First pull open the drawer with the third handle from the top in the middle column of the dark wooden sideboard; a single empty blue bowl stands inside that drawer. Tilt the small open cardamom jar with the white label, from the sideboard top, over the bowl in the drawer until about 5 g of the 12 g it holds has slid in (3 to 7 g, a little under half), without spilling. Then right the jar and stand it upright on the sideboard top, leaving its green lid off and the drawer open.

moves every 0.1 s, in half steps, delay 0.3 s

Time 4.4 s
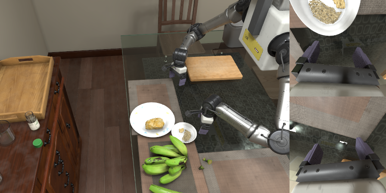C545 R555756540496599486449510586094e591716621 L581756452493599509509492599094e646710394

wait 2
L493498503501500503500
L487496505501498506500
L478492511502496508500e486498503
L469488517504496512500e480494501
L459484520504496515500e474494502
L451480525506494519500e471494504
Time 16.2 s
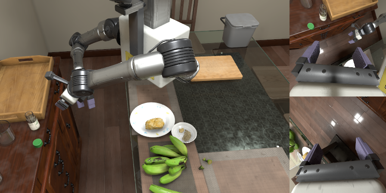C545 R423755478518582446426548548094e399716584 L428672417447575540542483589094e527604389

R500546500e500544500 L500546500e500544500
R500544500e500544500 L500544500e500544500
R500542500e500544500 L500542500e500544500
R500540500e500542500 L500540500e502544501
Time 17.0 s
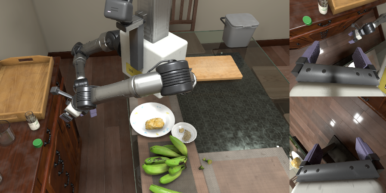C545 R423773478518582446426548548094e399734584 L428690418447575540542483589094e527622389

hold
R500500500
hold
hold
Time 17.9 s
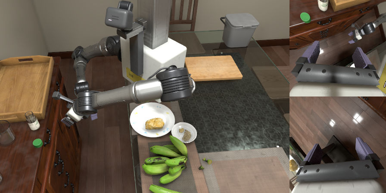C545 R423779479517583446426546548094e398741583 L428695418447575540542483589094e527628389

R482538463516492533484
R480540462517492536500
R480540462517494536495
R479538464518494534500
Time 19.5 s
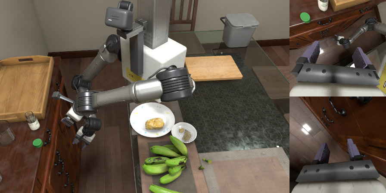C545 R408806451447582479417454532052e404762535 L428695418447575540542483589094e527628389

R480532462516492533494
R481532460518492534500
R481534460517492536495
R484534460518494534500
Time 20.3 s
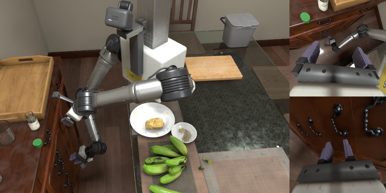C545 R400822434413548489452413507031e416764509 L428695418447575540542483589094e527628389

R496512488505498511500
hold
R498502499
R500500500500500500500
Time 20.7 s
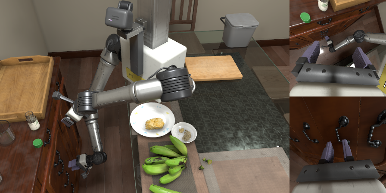C545 R397827427406531488469405498027e426764498 L428695417447575540542483589094e527628389

R500500500
hold
hold
hold
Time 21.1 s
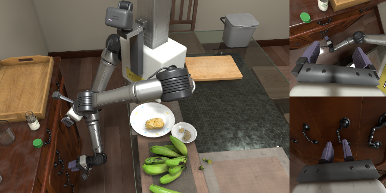C545 R397827427405530488471404497027e428764496 L428695418447575540542483589094e527628389

R493502500
R484504499
R469506496
R460510494
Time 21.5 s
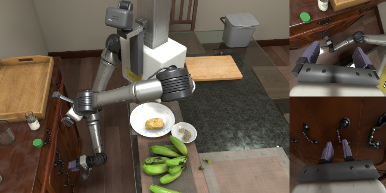C545 R397827427405529488471404497027e428764496 L428695418447575540542483589094e527628389

R459510493
R463508494
R472506495
R480506498
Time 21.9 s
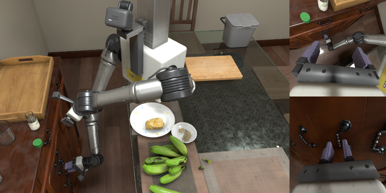C545 R390829426405529488471404497027e428764494 L428695418447575540542483589094e527628389

R488504499
R494502498
hold
R498500499
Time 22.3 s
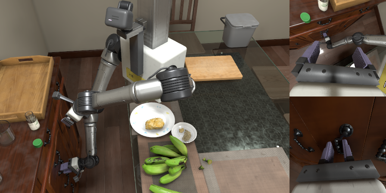C545 R385830425405529488471404497027e430762492 L428695418447575540542483589094e527628389

hold
R498500499500500500473
hold
hold
hold
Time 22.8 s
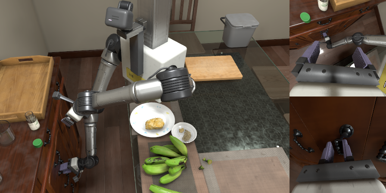C545 R385830425405529488471404497027e430762491 L428695418447575540542483589094e527628389

hold
hold
hold
hold
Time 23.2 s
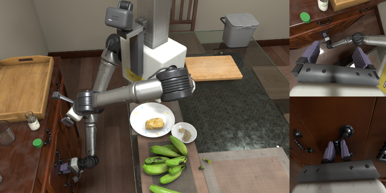C545 R384830425405529488471404497014e430762491 L428695418447575540542483589094e527628389

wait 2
R502500501499500497500
R502500501500500493500
R503500502500500486500
R505500503499500480500
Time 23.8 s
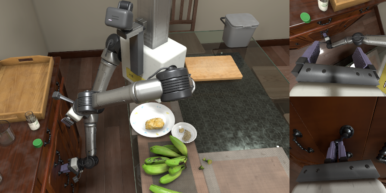C545 R384831425405529488471404495008e430762491 L428695417447575540542483589094e527628389

R508500503500502471500
R509500504501502467500
R512498504501502464500
R519498504501502464500
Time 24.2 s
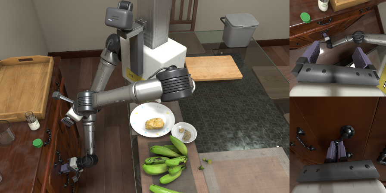C545 R385831425408536488464407494008e426762494 L428695417447575540542483589094e527628389

R528498505502502465500
R540496506501502467500
R555498509502502470500
R568498511502502472500
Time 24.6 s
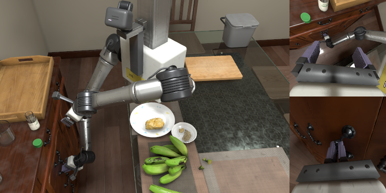C545 R387831425421560490440420491008e418761500 L428695417447575540542483589094e527628389

R580498511501502477500
R587500511501502481500
R594500512501504488500
R599502512501504491500
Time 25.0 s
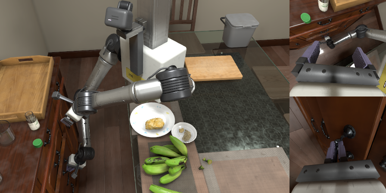C545 R396830426436576491424436489008e415761504 L428695417447575540542483589094e527628389

R601502512
R603504513
R603504513
R603504513
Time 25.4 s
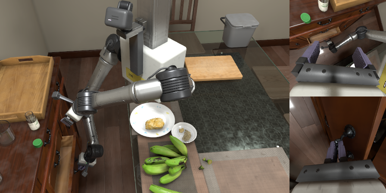C545 R413829428444582493418443489008e419764506 L428695417447575540542483589094e527628389

R603504513
R599504512498502499500
R586504509
R570504507
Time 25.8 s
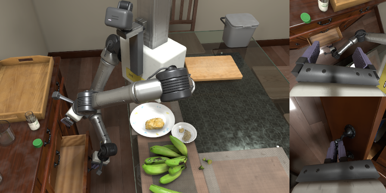C545 R432829431444583493418444489008e426768506 L428695417447575540542483589094e527628389

R550504505
R532504503
R519504501
hold
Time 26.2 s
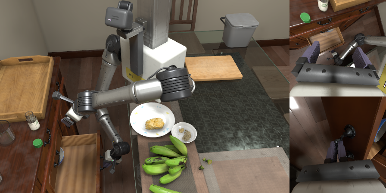C545 R449829433444582493418443489008e434771504 L428695418447575540542483589094e527628389

R507504500
hold
R503500499500500500500
hold
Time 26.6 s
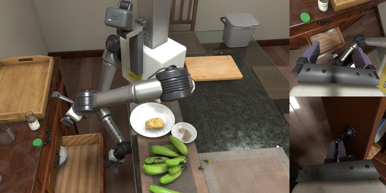C545 R452829434444583493418444488008e436772504 L428695418447575540542483589094e527628389

hold
hold
R502500501500500500500
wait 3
R500500500500500500522
hold
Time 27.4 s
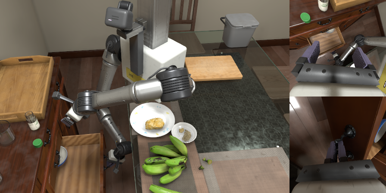C545 R452829434444583493418444488008e436772504 L428695417447575540542483589094e527628389

hold
hold
R500500500
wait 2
R503498499501502496500
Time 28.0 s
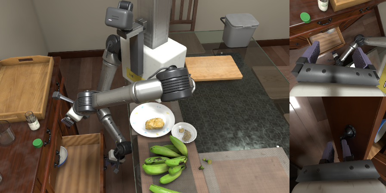C545 R452829434444583493418444488029e436772504 L428695418447575540542483589094e527628389

R507496500500502490500
R510490500499502480500
R511482502502502470500
R509472501503500463500
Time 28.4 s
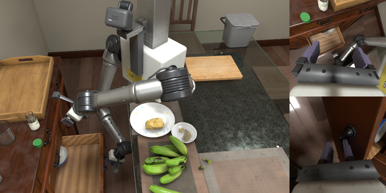C545 R453829434445583494418445488030e436772504 L428695418447575540542483589094e527628389

R509466501503500463507e461488507
R502452501504500469500e446474497
R489436505503500478511e432462489
R468434512502500487500e420452493
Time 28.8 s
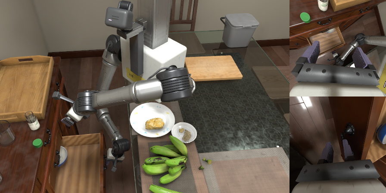C545 R455826434462592495408462488030e433772507 L428695418447575540542483589094e527628389

R443452519502500494504e418450506
R436482519e439464518
R449514514
R475536507501500498500
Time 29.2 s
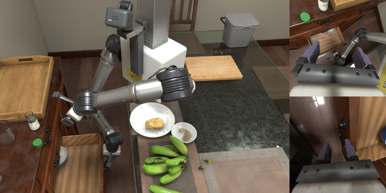C545 R453814435478597497403478488041e420765506 L428695417447575540542483589094e527628389

R497544505
R515534503
R527518504
R535506502
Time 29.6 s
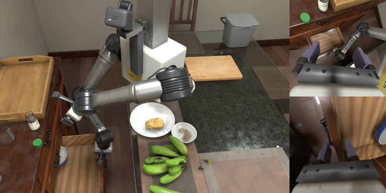C545 R443815438479598497403479487042e412761509 L428695418447575540542483589094e527628389

R543502505
R551502506
R553502505
R541502504
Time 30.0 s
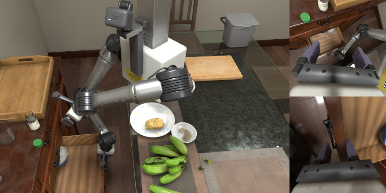C545 R446819438479598498403479488042e414763509 L428695417447575540542483589094e527628389

R528502502
hold
R510502500
hold
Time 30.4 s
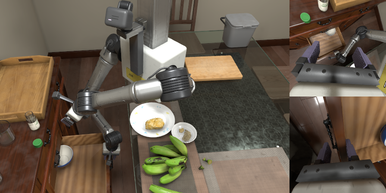C545 R454819439479598498403479487042e418765507 L428695418447575540542483589094e527628389

hold
R506498499 L500502500501498503500
R503492499 L496506502500494507494
R498478503 L489512505500490514500
R492462509 L480516508499486519489
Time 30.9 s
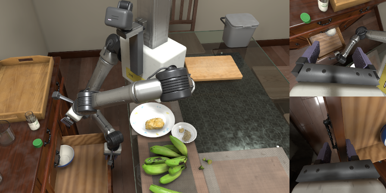C545 R455819440479598498403479488042e419765507 L428695418447575540542483589094e527628389

R479448517496504499500 L472520510500482524500
R469444527491506499500 L468522512500478529492
R458452539486508500500e456492560 L468522512498476530500
R451460549480510498500e455492579 L470522511498476530495
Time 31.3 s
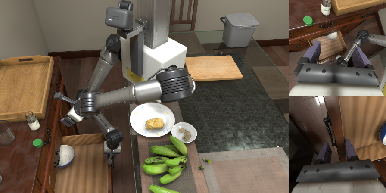C545 R455815440480598497403479487042e417764508 L426697418438570536538487592085e526629389

R444468556476512496500e451488595 L470522511498478530500
R440470558473514496500e453482604 L472522510498478530494
R436472558472514498500e458476607 L469522510498478530500e448528501
R439472557472514498500 L470522508500476532495e449544489
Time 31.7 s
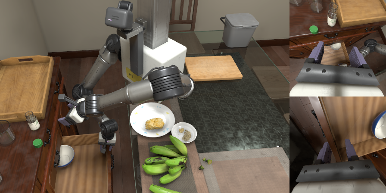C545 R447805447480597488402480495042e408762519 L419702420420555524525494597072e520629391

R439474557473514496500 L472522510500476532500e449560479
R440472558473514496500 L472520510498478530495e450570478
R437472559473514496500 L468520507498480528500e451576476
R437472559472514498500 L465520505500482524500e454582478
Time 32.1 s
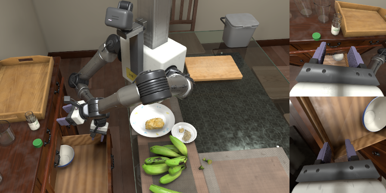C545 R434799459481594472402482508042e399757541 L413706422407537510510499600061e510634391

R437470559472514498500 L454520503499486519500e460586477
R439472557473514496500 L447520500499490512500e462574488
R445474552475512497500 L445518496
R452478545478510497500 L449514496
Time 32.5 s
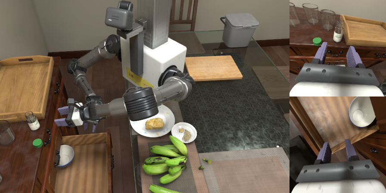C545 R423794469480589458403487519042e394747564 L408710424402520497497500600056e500649386

R467484531484508499500 L461510497
R478488518489506498500 L475506497
R493496507496502499500
hold
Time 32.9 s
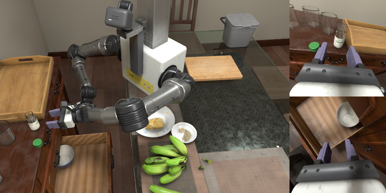C545 R410788482477579443405495531042e393733583 L396714423401513491491500600056e493661386

R501500498
hold
L497500501
L491502503
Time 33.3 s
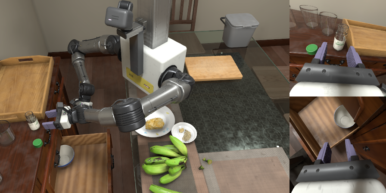C545 R407786484476577440406497533042e393729587 L392715423401513491491500600056e491662387

L479504505499502502500
L461506507
L444508507502504501500
L433508505
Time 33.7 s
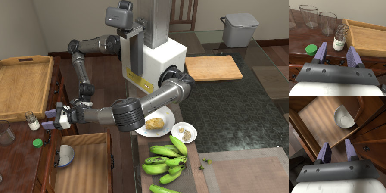C545 R407786484476577440406497533042e393729587 L391715423401513491491500600056e491662387

L435508499
L446506497e469514527
L458504498
L474502499
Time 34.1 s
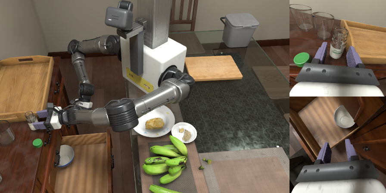C545 R407786484476577440406497533042e393729587 L379717424401512493493500600056e485667391

L487500498
hold
L498500499
L500500500500500500460
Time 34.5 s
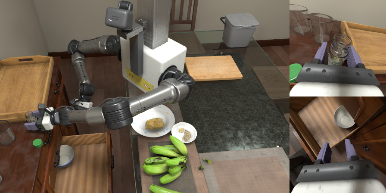C545 R407786484476577440406497533042e393730587 L372718424401512493493500600056e480669395

L499500502500500500460
L500500500500500500460
L500500500
hold
L500500500500500500460
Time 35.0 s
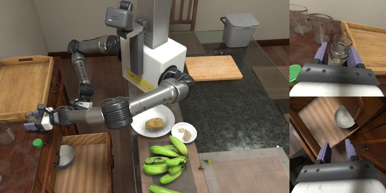C545 R407786484476577440406497533042e393729587 L371718424401512493493500600056e479669395

L500500500500500500460
L500500500500500500490
L500500500500500500490
L500500500500500500490
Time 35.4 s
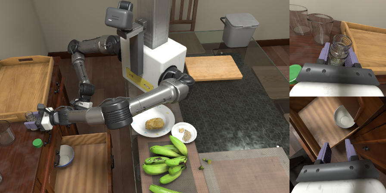C545 R407786484476577440406497533042e393729587 L371718424401512493493500600043e479669395

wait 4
L502494501
L504488501
L514476500
L528470502
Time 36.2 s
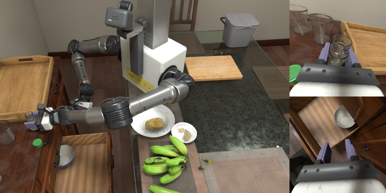C545 R407786484476577440406497533042e393729587 L371718424401512493493500600042e479669395

R500500500 L548470504
L569476506
L584488512501500498500
L585504517505500496500e539476476
